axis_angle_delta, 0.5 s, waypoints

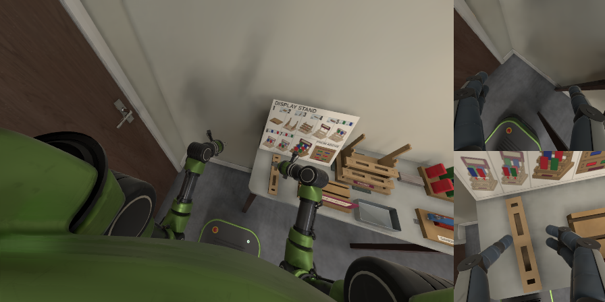R 498 -160 98, 48 -6 -87, -11 -99 1, 53, tips 0 -36 145, 12 35 147, -12 35 147. L 500 229 111, 47 33 -82, 57 -82 0, 126, tips 0 75 145, 12 -74 147, -12 -74 147. Base. Camera 97 20 808, 49 15 -86, 30 -95 0

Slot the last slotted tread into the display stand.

right position: -0.6 2.2 -3.9; rotation: 0.06 0.84 0.55 15.8; thumb: 0.0 0.1 0.0; index: 0.0 0.0 0.0; middle: 0.0 0.0 0.0
left position: 0.0 0.0 0.0
base: 0.0 0.0 0.0
